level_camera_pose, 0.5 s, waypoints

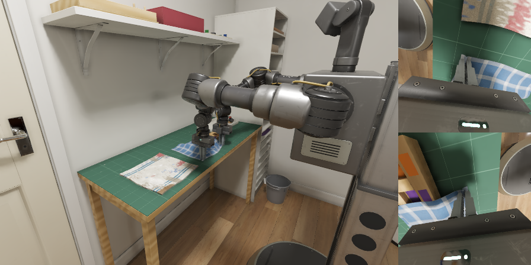R 138 469 1091, 0 100 0, 83 0 -55, 6. L 18 469 912, 0 100 0, -83 -1 55, 3. Base. Camera 1263, 0 34 94, 100 0 0
R534617523500600500583500445006 L504617478500600500417499555003 B500500500

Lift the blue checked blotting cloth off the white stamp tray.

R533612524498600502583503444001 L503612479497600502417496555006
